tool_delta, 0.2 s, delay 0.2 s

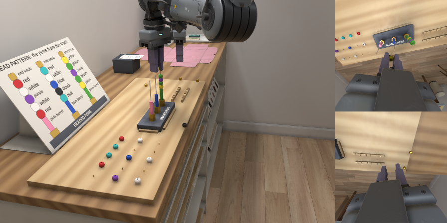R 38 353 1289, 0 100 0, 0 0 100, 26. L -46 293 967, 0 100 -1, 64 1 77, 15. Base. Camera 502, -2 42 91, 100 4 0

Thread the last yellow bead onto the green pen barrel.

R500500500 L537557496500500500496 B500500500
